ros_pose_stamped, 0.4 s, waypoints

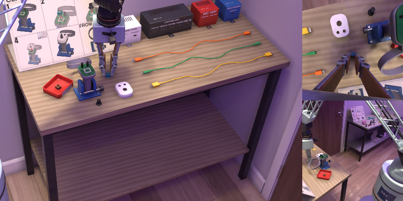R 400 -656 26, 0 0 -100, 33 94 0, 16. Base. Camera -1044 -53 1342, 63 -36 -69, -43 -90 7
pose: {position: {x: 0.4001, y: -0.6558, z: 0.0262}, orientation: {x: 0.169, y: 0.986, z: -0.001, w: 0.000}}
gripper: {position: 0.0162}
base: {forward: 0.0000, left: 0.0000, turn_left: 0.000}

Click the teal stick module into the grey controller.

pose: {position: {x: 0.4000, y: -0.6558, z: 0.0362}, orientation: {x: 0.171, y: 0.985, z: -0.001, w: 0.001}}
gripper: {position: 0.0000}
base: {forward: -0.0004, left: 0.0000, turn_left: 0.000}
